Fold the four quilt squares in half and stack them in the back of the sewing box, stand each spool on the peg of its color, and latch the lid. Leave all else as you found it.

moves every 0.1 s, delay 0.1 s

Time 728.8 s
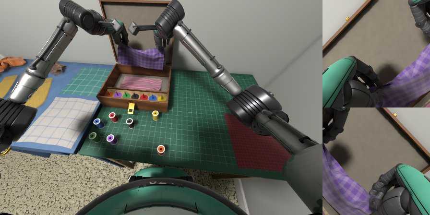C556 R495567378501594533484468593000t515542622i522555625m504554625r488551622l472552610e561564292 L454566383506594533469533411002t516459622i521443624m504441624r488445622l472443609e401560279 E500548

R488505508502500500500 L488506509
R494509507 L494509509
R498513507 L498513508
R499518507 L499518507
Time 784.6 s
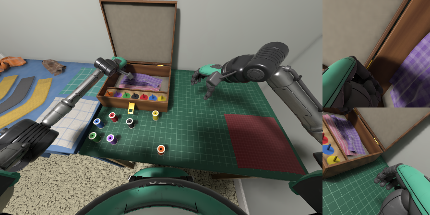C556 R540582325498600507461493592070t515504624i521589626m504590626r487589622l472591609e611572253 L443606388479591537469530410000t521456580i517453624m506456574r490459567l477461560e406576273 E500548

L506482492493499494500
L507483491493499494500
L508483490493500494500
L509483488493500495500
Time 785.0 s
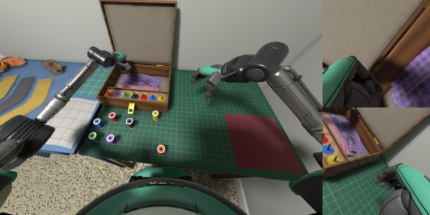C556 R540582325498600507461493592070t515504624i521589626m504590626r487589622l472591609e611572253 L446599384487595528473523407000t521456580i518452624m506456574r490459567l477461560e406573274 E500548

L510485487493500495500
L511487488493500495500
L510489489494500495500
L508492492496500496500
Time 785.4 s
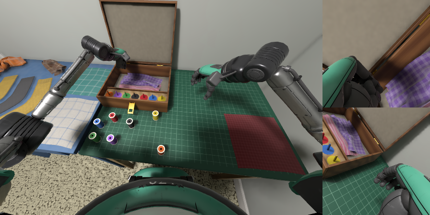C556 R540582325498600507461493592070t515504624i521589626m504590626r487589622l472591609e611572253 L451593378495598518474516405000t521456580i518452624m506456574r490459567l477461560e406572276 E500548

L505495494497499498500
hold
L501499499
hold
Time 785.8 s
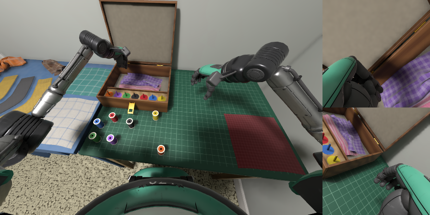C556 R540582325498600507461493592070t515504624i521589626m504590626r487589622l472591609e611572253 L453591376497599514475513404000t521456580i518452624m506456574r490459567l477461560e406572276 E500548

hold
Li500499500
Lt499499508i499491503m500500505r500501500
Lt498508529i499472505m499497521r500502513l501502505
Lt495532542i498454502m498475542r499491538l501500526
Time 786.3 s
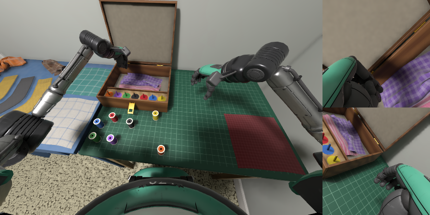C556 R540582325498600507461493592070t515504624i521589626m504590626r487589622l472591609e611572253 L453591376497599514475513404000t520456591i517443627m506457582r490461570l478462561e406572276 E500548

Lt495551533i503457499m498452543r498454553l497475546
Lt497545514i503468495m499443527r498438539l493439537
Lt499528501l494440516
Li502489497m500481500r500477500l498460496
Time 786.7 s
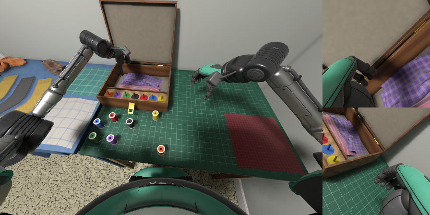C556 R540582325498600507461493592070t515504624i521589626m504590626r487589622l472591609e611572253 L453591376497599514475513404092t516508624i519401626m504400626r488405623l472411608e406572276 E500548

Lt499505499i502493498r500489499l500486494
Lm500498500r500492499l501494497
R500498499 L500497499
R500492499e500493499 L500491499e502494499
